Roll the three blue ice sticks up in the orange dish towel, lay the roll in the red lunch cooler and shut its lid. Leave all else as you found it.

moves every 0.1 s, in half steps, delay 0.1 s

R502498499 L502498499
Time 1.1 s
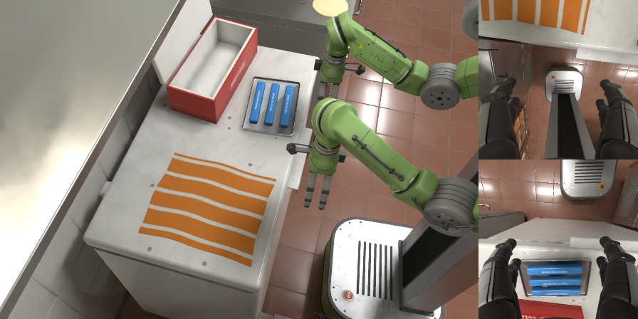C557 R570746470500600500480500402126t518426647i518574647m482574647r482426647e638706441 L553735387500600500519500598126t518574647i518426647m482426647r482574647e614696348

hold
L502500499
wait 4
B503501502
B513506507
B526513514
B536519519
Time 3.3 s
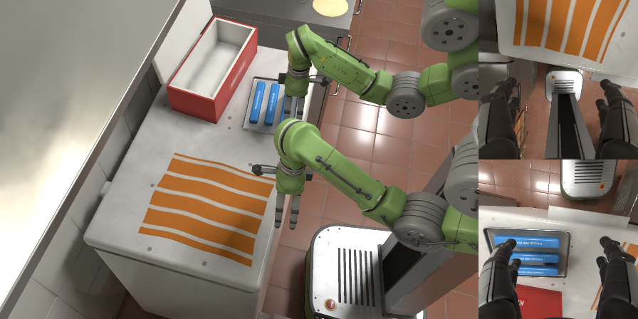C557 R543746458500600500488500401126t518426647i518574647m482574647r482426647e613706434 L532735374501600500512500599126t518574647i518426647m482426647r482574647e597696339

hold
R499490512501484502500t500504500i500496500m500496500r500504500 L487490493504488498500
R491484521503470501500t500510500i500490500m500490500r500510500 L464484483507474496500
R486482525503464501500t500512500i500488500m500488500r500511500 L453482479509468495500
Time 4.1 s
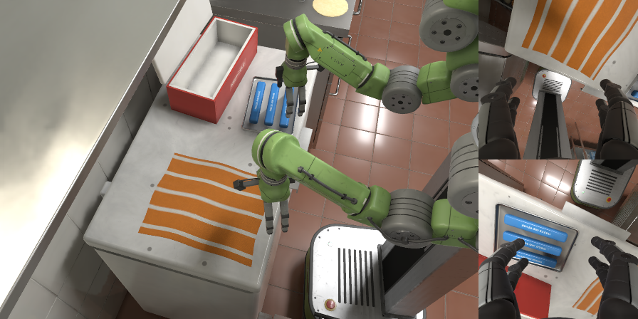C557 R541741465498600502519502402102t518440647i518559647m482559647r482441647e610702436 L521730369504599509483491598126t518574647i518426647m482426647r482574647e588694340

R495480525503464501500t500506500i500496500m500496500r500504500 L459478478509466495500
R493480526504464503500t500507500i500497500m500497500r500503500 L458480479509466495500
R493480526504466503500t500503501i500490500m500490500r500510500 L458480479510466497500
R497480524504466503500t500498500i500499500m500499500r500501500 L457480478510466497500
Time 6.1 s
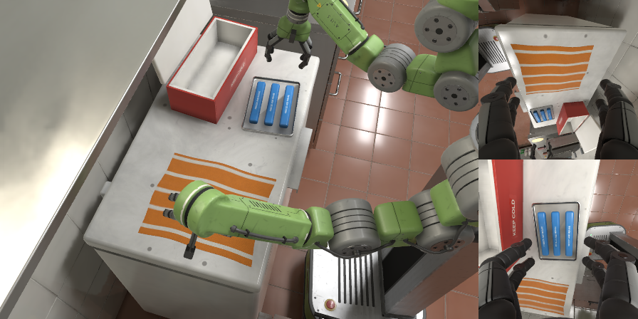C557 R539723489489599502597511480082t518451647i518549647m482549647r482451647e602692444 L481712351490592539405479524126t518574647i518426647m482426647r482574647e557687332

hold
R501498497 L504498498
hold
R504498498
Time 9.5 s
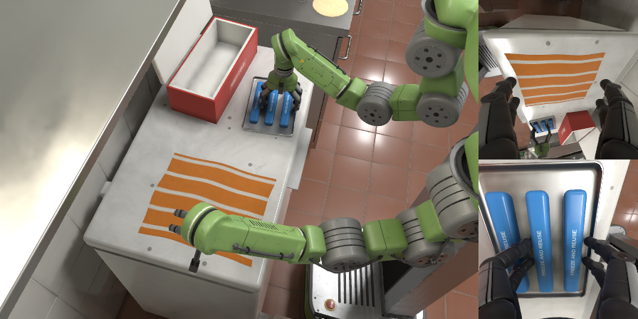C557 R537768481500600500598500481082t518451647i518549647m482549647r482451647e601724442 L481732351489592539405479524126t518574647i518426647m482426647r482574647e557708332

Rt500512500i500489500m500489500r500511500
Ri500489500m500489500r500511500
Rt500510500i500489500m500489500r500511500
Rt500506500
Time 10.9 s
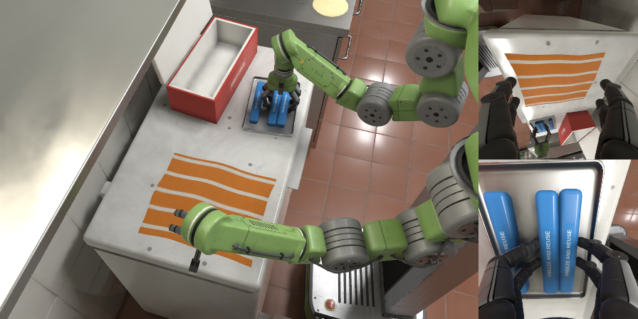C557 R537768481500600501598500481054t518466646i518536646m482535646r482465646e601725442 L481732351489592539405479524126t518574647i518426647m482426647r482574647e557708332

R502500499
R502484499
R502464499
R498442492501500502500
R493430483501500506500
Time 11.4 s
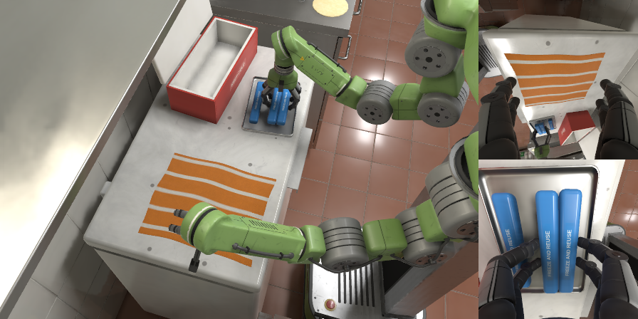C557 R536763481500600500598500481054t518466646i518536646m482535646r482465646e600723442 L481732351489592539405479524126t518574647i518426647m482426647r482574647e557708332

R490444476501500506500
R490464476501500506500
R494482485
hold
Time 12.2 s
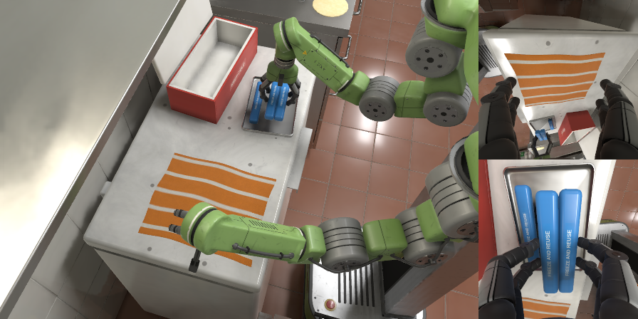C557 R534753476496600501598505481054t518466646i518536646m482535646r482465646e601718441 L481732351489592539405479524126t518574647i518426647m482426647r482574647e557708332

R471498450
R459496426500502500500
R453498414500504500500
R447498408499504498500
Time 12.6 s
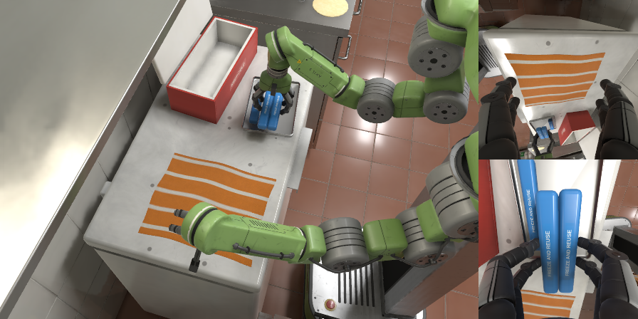C557 R527753464496600502598504480054t518466646i518536646m482535646r482465646e598718440 L481732351489592539405479524126t518574647i518426647m482426647r482574647e557708332

R447496408497504499500
R447496408498504501500
R449498407498504501500
R449496407
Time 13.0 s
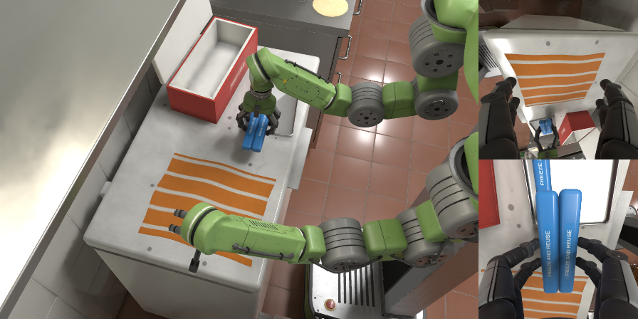C557 R515753444497600501597503477054t518466646i518536646m482535646r482465646e590719436 L481732351489592539405479524126t518574647i518426647m482426647r482574647e557708332

R447496408497504499500
R447496408
R448496410500504500500
R448496410498504501500
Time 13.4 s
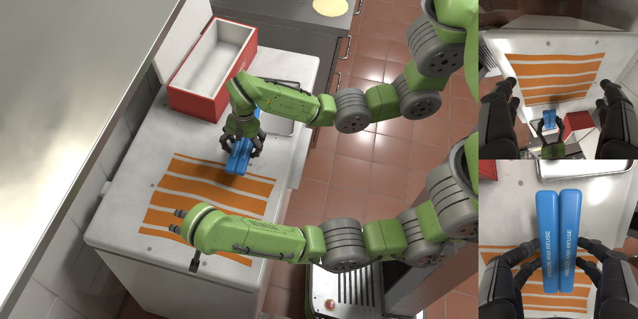C557 R503753424499600501597502475054t518466646i518536646m482535646r482465646e578718431 L481732351489592539405479524126t518574647i518426647m482426647r482574647e557709332

R447496408498504501500
R448496410
R449498411498502501500
R452518417498504501500
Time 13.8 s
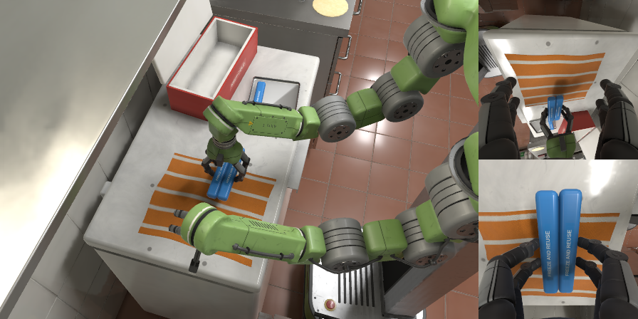C557 R491753404500600501596501472054t518466646i518536646m482535646r482465646e565715422 L481732351489592539405479524126t518574647i518426647m482426647r482574647e557709332

R458538427
R471554452
R484556474496500502500
R495548491
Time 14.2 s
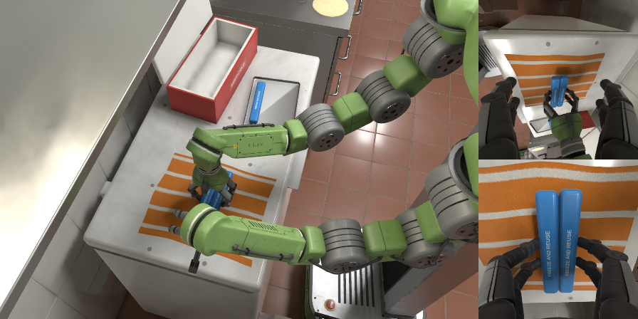C557 R483763390501600501596500471054t518466646i518536646m482535646r482465646e556713414 L481732351489592539405479524126t518574647i518426647m482426647r482574647e557709332

R498534501t500519495i500471492m500472492r500528492
R500518504t500507499i500490499m500490499r500510499
Rt500499500i500501500m500501500r500499500
Rt500499500i500501500m500501500r500499500
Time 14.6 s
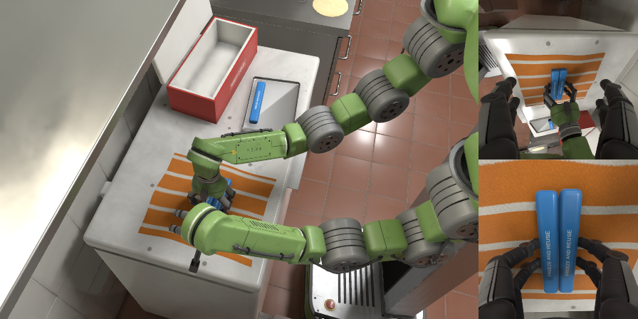C557 R482769389500600500596500471055t518466646i518537647m482536646r482465646e556715413 L481732351489592539405479524126t518574647i518426647m482426647r482574647e557708332

Rt500498500i500501500m500501500r500499500
Rt500498500i500501500m500501500r500498500
Rt500494500i500505500m500505500r500495500
Rt500494500i500507500m500507500r500493500
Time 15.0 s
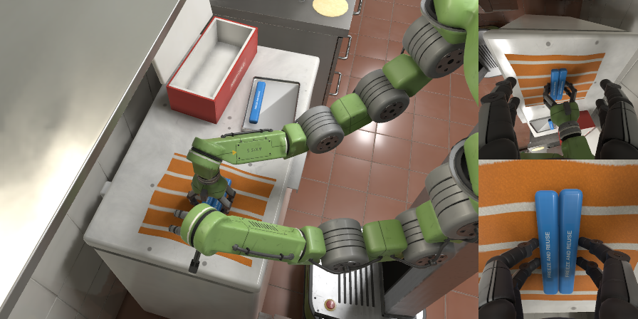C557 R482769389500600500596500471060t518463646i518539647m482538646r482462647e556715413 L481732351489592539405479524126t518574647i518426647m482426647r482574647e557709332

Ri500504500m500505500r500495500
Rr500498500e503474501
Re503472501
hold
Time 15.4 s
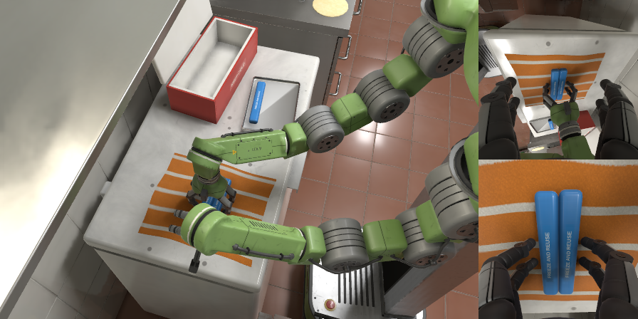C557 R482769389500600500596500471070t518457646i518543647m482543646r482457647e556715413 L481732351489592539405479524126t518574647i518426647m482426647r482574647e557708332

R504498503
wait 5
R502498504
hold
R504498503
hold
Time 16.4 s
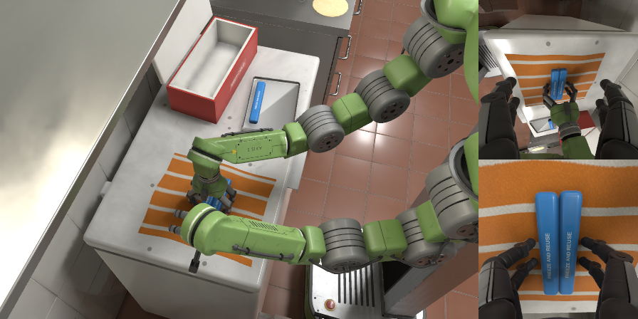C557 R482769390500600500596500471070t518457646i518543647m482543646r482457647e556715414 L481732351489592539405479524126t518574647i518426647m482426647r482574647e557708332

hold
R503472501
R503444505t500503500i500497500m500497500r500503500
R509428522t500509500i500492500m500491500r500508500
R518424543t500508500m500492500
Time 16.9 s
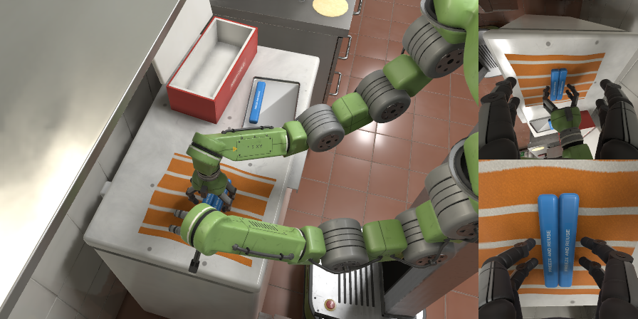C557 R483764390499600500596500471070t518458646i518543647m482543646r482457647e556713414 L481732351489592539405479524126t518574647i518426647m482426647r482574647e557708332

R526432563t500507500i500489499m500489499r500511499
R530442579t500501500i500499500m500499500r500501500
R535458588502500499500t500504500i500495500m500496500r500504500
R535472592503498501500t500509499i500488498m500488498r500512498
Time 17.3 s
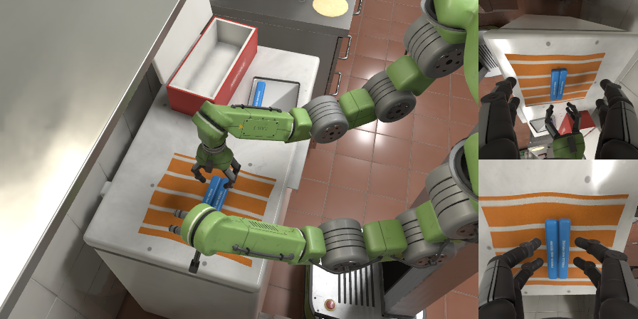C557 R487749402499600499596501471051t518466646i518533646m482533646r482467646e560711419 L481732351490592539405479524126t518574647i518426647m482426647r482574647e557708332

R537488596503496501500t500501500i500498500m500498500r500502500
R538496598501496502500t500505499i500492499m500492499r500508499
R538500600501496502500t500497501i500504501m500505501r500496501
R538502600
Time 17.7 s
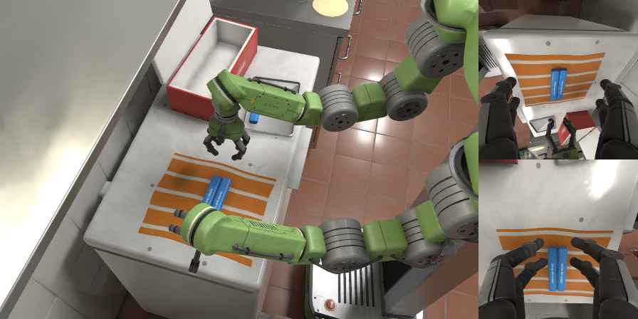C557 R494745422497600500596503473042t518470646i518528646m482527646r482472646e568711429 L481732351490592539405479524126t518574647i518426647m482426647r482574647e557708332

R538502598503498501500
R537500596504496503500
R537500596
R537500596501496502500
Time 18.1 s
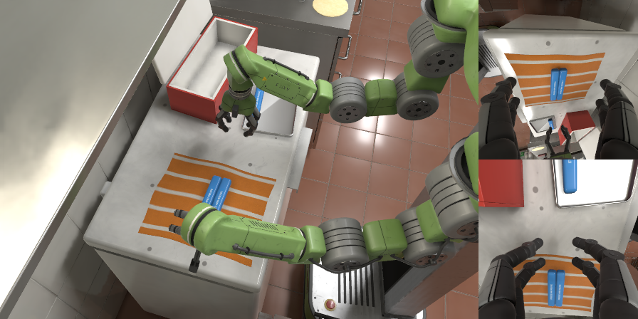C557 R502746443495600501597505475045t518469647i518530646m482531646r482470646e577713436 L481732351489592539405479524126t518574647i518426647m482426647r482574647e557708332

R537502596501496502500
R537502596502496504500
R537500596
R537500596504498503500
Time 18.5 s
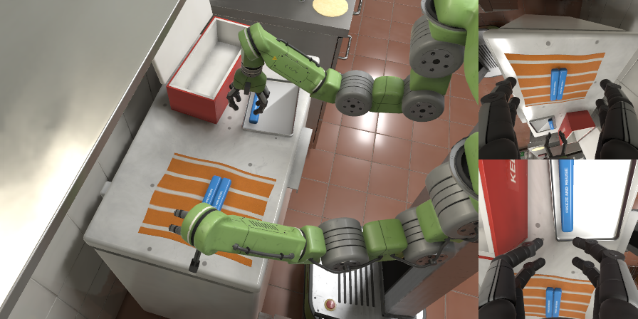C557 R510746464492600501597508478046t518469647i518530646m482531646r482469646e583714443 L481732351489592539405479524126t518574647i518426647m482426647r482574647e557708332

R537500593504496503500
R536500590
R530500575501498502500
R522498554501498502500
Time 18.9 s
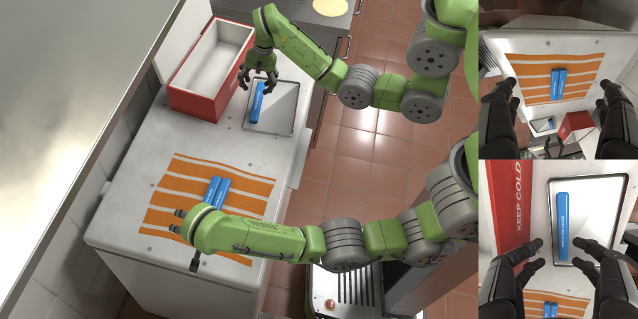C557 R517746484491600502597510480046t518469647i518531646m482531646r482469646e586713449 L481732351489592539405479524126t518574647i518426647m482426647r482574647e557708332

R512498528
Re511470494
hold
hold
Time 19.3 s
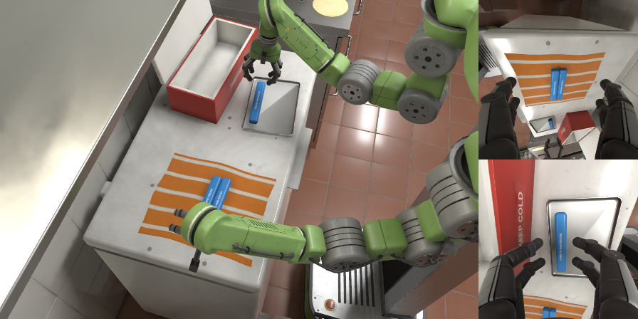C557 R520746492490599502598510481046t518469647i518531646m482531646r482469646e587713452 L481732351489592539405479524126t518574647i518426647m482426647r482574647e557708332

R502498499
hold
hold
R501498497
hold
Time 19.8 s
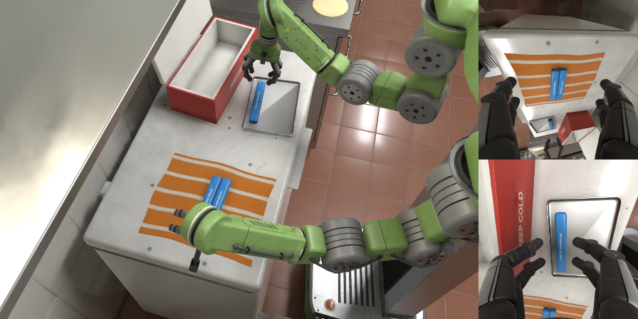C557 R520746492490599502598510481046t518469647i518531646m482531646r482469646e586713452 L481732351489592539405479524126t518574647i518426647m482426647r482574647e557708332

hold
R502500499
hold
R501508493
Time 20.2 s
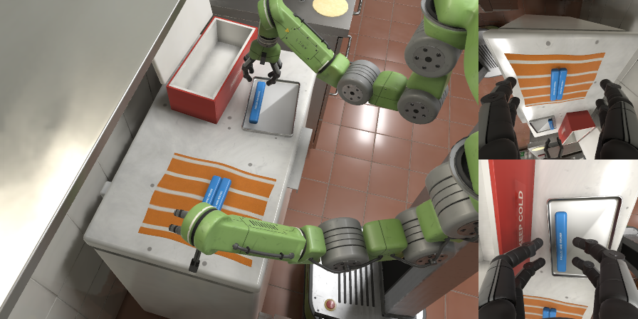C557 R520746492490599502598510481046t518469647i518531646m482531646r482469646e586713452 L481732351489592539405479524126t518574647i518426647m482426647r482574647e557708332

R500524482499500494500
R499542471499500489500
R498556465498500488500
R498560470498500488500
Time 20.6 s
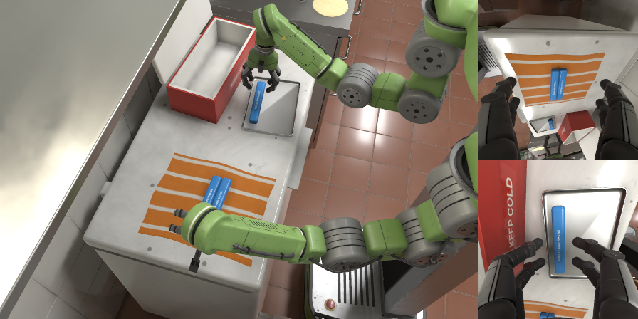C557 R519753487495600501598505481046t518469647i518531646m482531646r482469646e586715451 L481732351489592539405479524126t518574647i518426647m482426647r482574647e557708332

R500554482
R501546493
R503540496
R502528499
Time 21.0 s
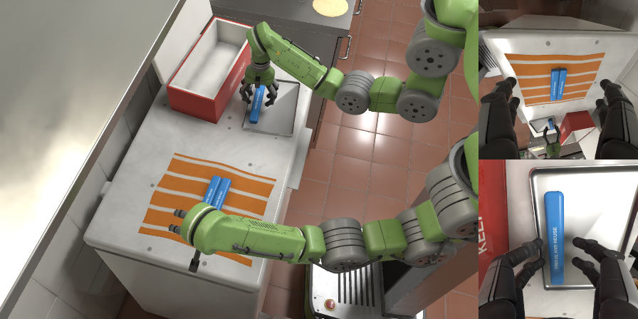C557 R519765484500600500598500481046t518469647i518531646m482531646r482469646e585720449 L481732351489592539405479524126t518574647i518426647m482426647r482574647e557708332

hold
hold
hold
R502500499t500506500i500495500m500495500r500505500
Rt500511500i500489500m500489500r500511500
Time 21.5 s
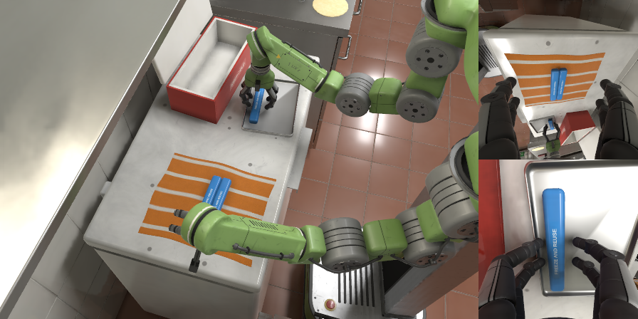C557 R519768484499600500598501481045t518469647i518530646m482531646r482469646e586722449 L481732351489592539405479524126t518574647i518426647m482426647r482574647e557708332

Rt500512500i500488500m500489500r500512500
Rt500505500i500489500m500489500r500511500
Rt500509497i500487496m500488496r500513496
Rt500519492i500474488m500475489r500526489
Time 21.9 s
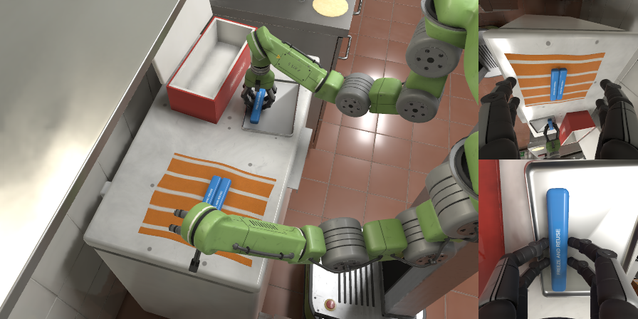C557 R519768484499600500598501481027t518479647i518521647m482521647r482479647e586722449 L481732351489592539405479524126t518574647i518426647m482426647r482574647e557708332

Rt500527486i500465480m500466481r500536480
Rt500526487
hold
R500498500i500465482
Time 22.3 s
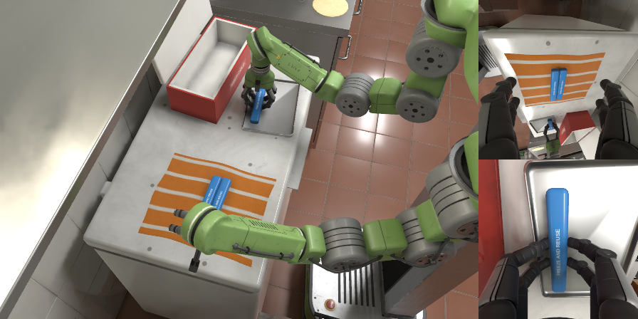C557 R519768484500600500598501481024t518481646i518520646m482520646r482480646e586722449 L481732351489592539405479524126t518574647i518426647m482426647r482574647e557708332

hold
R500498500
R500498500
R500498500
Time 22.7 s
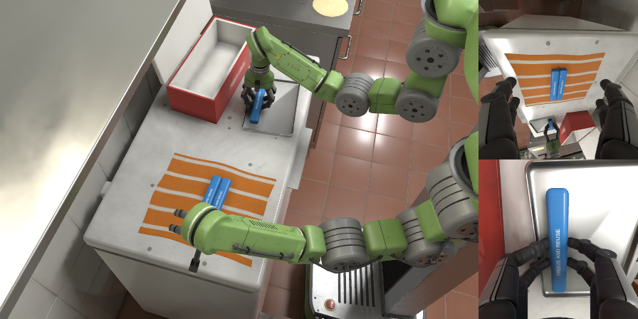C557 R518768484500600500598501481024t518481646i518520646m482520646r482480646e586722449 L481732351489592539405479524126t518574647i518426647m482426647r482574647e557708332

R500488500
R502470499
R502450495
R497434486500500504500
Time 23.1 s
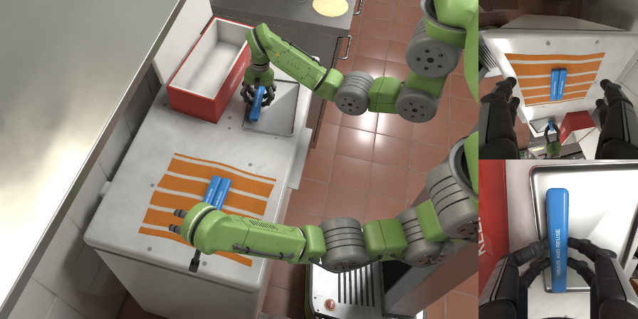C557 R518764484499600501598501481024t518481646i518520646m482520646r482480646e585721449 L481732351489592539405479524126t518574647i518426647m482426647r482574647e557708332

R495438478501500506500
R493456474501500506500
R495476478500500504500
R497488490
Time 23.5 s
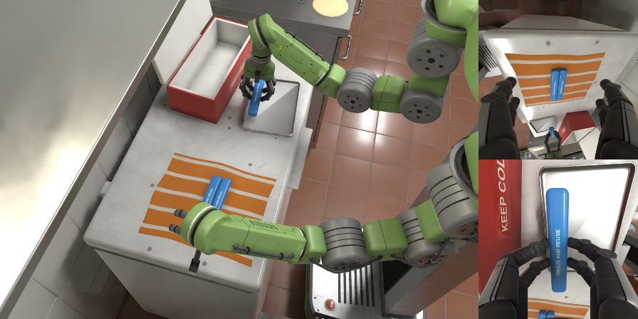C557 R517753479495600501598505481024t518481646i518520646m482520646r482480646e585716448 L481732351489592539405479524126t518574647i518426647m482426647r482574647e557708332

hold
hold
hold
R494498471 L503502496496514505500t500494500i500506500m500506500r500494500
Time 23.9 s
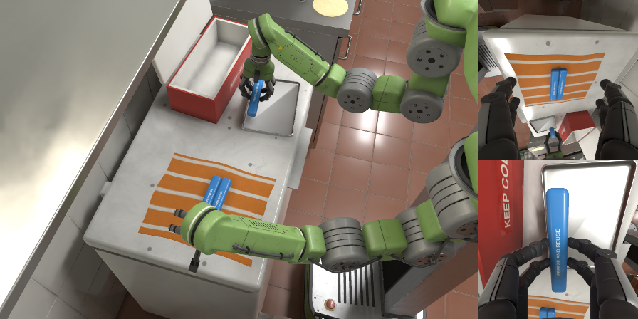C557 R516752479495600501598505481024t518481646i518520646m482520646r482480646e585716447 L481732351489592539405479524126t518574647i518426647m482426647r482574647e557708332

R483496441500502500500e494492480 L499506494489526510500t500489500i500511500m500511500r500489500e498496501
R473496417e489490474 L498508492489532513500t500488500i500512500m500512500r500488500e497500504
R465496403499504498500 L498508492488532511500t500491500i500511500m500511500r500489500
R464498397499504498500 L498508492488532511500t500493500i500511500m500511500r500489500
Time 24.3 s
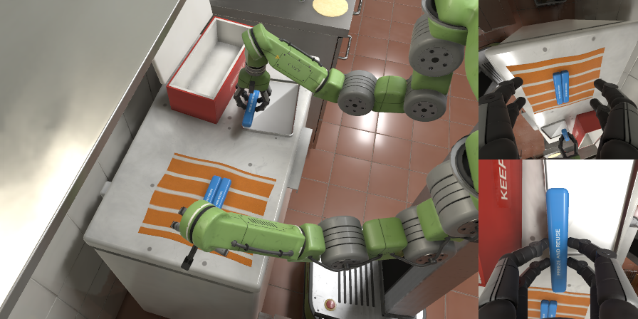C557 R511752465495600501598505480024t518481646i518520646m482520646r482480646e585715444 L480734350490593534413475543109t518562647i518438647m482438647r482562647e557708332

R464496397499504498500 L498506492488534511500t500495500i500511500m500511500r500489500
R464496397 L499508494488534511500t500495500i500511500m500511500r500489500
R464496397497504499500 L499508494488532511500t500494500i500511500m500511500r500489500
R465496399497504499500 L499508494488532511500t500493500i500511500m500511500r500489500
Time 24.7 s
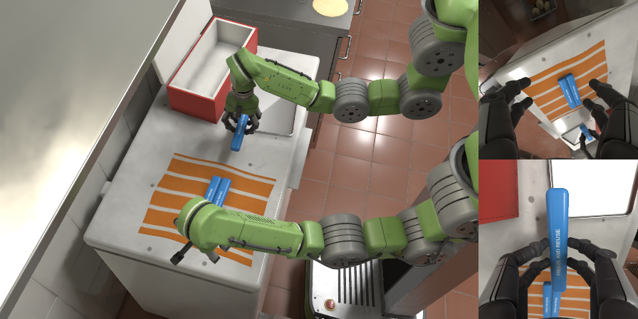C557 R503752443497600501597503477024t518481646i518520646m482520646r482480646e579714437 L479736348490595528429474566089t518555647i518450647m482450647r482550647e557706333

R465496399497504499500 L499506494488532511500t500492500i500511500m500511500r500489500
R464496397499504498500 L499506494489532513500t500491500i500512500m500512500r500488500
R464494397500504500500 L499508494489532513500t500491500i500505500m500505500r500495500
R465494399498504501500e457478457 L499506494488532511500t500491500i500505500m500505500r500495500e501504502
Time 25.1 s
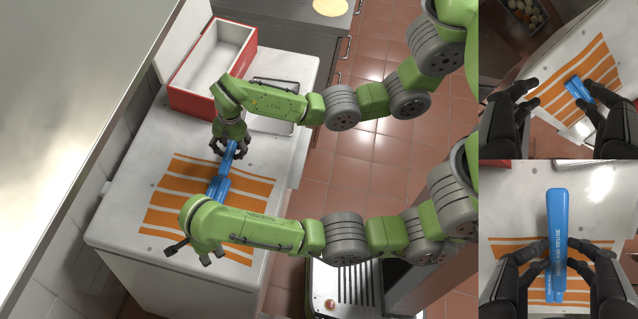C557 R495752420499600501596501474024t518481646i518520646m482520646r482480646e570713429 L479738347488597522450475583066t518545647i518463647m482463647r482537647e558706334

R463496400 L501506493488532511500t500490500i500504500m500504500r500496500e506496503
R464502401497504499500 L502506495488532511500t500498499i500505499m500505499r500495499
R467512407 L500508496488532511500t500489498i500519496m500519496r500481496
R475530427 L497508495488532511500t500496500i500501500m500501500r500499500
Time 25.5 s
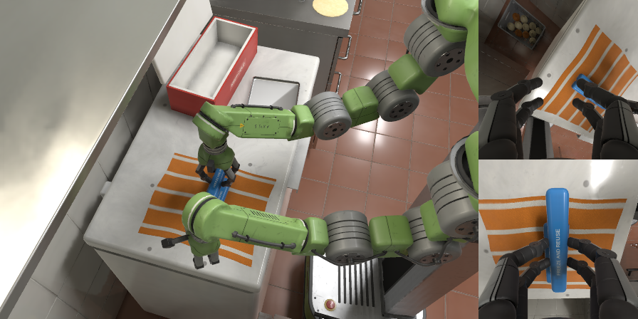C557 R487752398501600501596500471024t518481646i518520646m482520646r482480646e560708419 L478740345485597517474480594052t518537647i518468646m482468646r482532646e560706335

R485548454 L499508494488532511500t500492499i500508498m500508498r500492498
R492546480 L502506495488532511500t500501501i500491502m500491502r500509502
R498534496t500519492i500472487m500474488r500527487 L501506497488534511500i500494501m500494501r500506501
R503518505t500507498i500490497m500490497r500510497 L500506496489534513500
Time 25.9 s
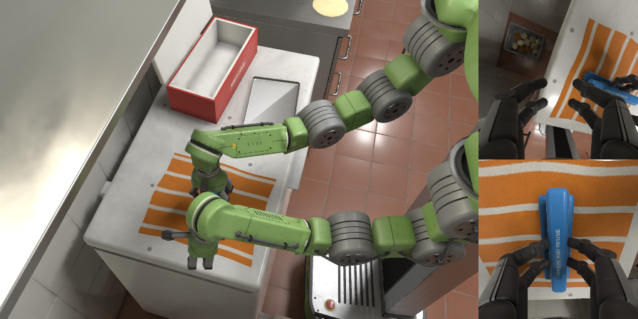C557 R483761389501600500596500471024t518481646i518520646m482520646r482480646e556709413 L477742343481597512499488599041t518530646i518473646m482473646r482527646e562707335

R503506505t500499500i500501500m500501500r500499500 L500508496489532513500
Rt500499500i500501500r500499500 L499506494488532511500
Rt500498500i500501500m500501500r500499500 L500506496488530511500
Rt500498500i500501500m500501500r500498500 L501504497492518506500
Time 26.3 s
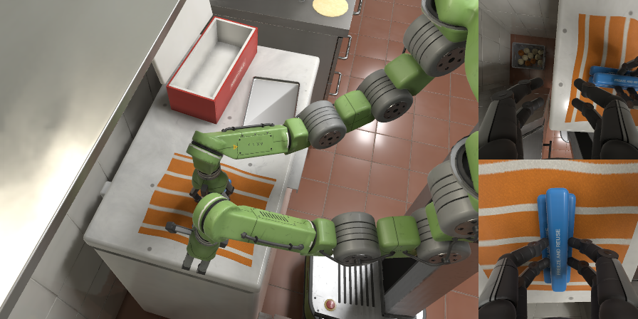C557 R483763389500600500596500471028t518479646i518523646m482522646r482478646e556710413 L476743342475596509524497597047t518532647i518469647m482468647r482531647e565709336

Rt500494500i500505500m500505500r500494500
Rt500494500i500506500m500507500r500493500
Rm500505500r500495500
hold
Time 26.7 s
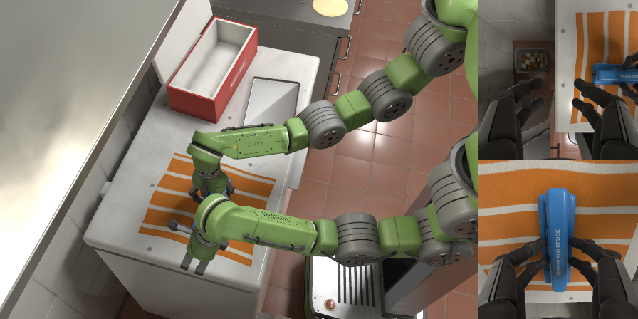C557 R483763389500600500596500471039t518473646i518527646m482527646r482473646e556710413 L476744341474596508529500596047t518532647i518468647m482468647r482532647e566710336

Rt500499500
hold
R504498503
hold
Rm500501500
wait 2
R504472500t500497500i500503500m500503500r500497500
R505448502
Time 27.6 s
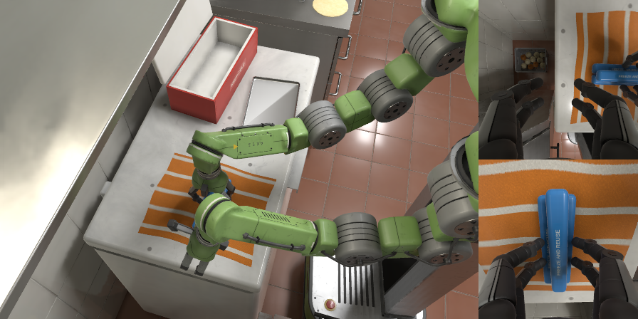C557 R483763389500600500596500471042t518471646i518529646m482529646r482471646e556710413 L476744341474596508529500596047t518532647i518468647m482468647r482532647e566710336

R513448507504490500500r500497500
R523464513507478501500
R527478513510470502500
R530490514512468501500
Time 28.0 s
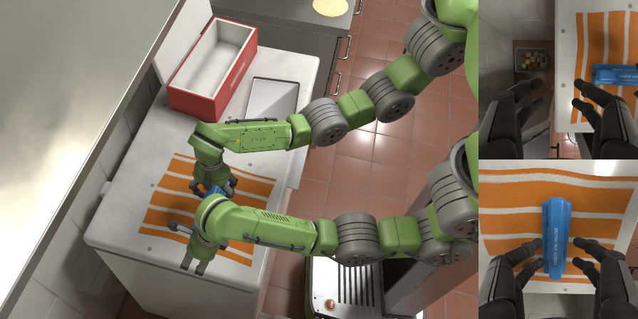C557 R485754391499600502598502478047t518468646i518531646m482531646r482468646e558707413 L476744341474596508529500596047t518532647i518468647m482468647r482532647e566710336

R531498516512466501500
R531500516513466502500
R531498516513466502500 L509502509
R531498516512466501500 L519506515501500502500
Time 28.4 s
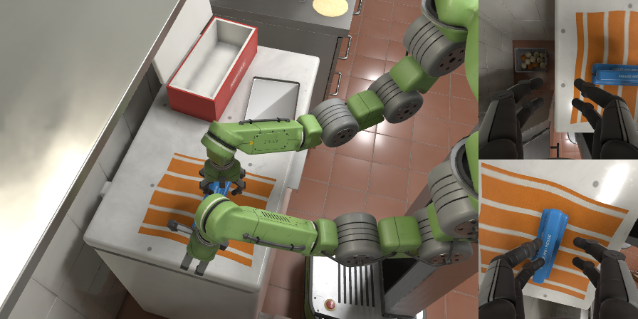C557 R491753394496599510600504504047t518468646i518532646m482532646r482468646e565709414 L476744341474596508529500596047t518532647i518468647m482468647r482532647e566710336

R531500516512466501500 L528510524
R532500517513468502500 L535512529499502503500
R532500517513468502500 L540516533499502503500
R532500515512466501500 L541518535502500504500
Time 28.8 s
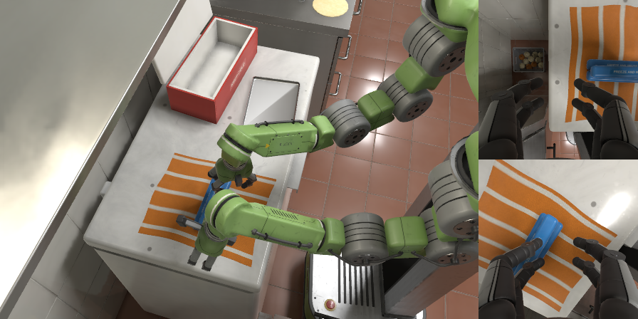C557 R497753397491598517596504529047t518468646i518532646m482532646r482468646e573711415 L481746346473596508530500596047t518532647i518468647m482468647r482532647e571713337

R532502513512466501500 L544520533
R532504513513466502500 L545522531501500502500
R531506511511466503500 L546526523501498506500
R532508510511466503500 L550530517504494512500
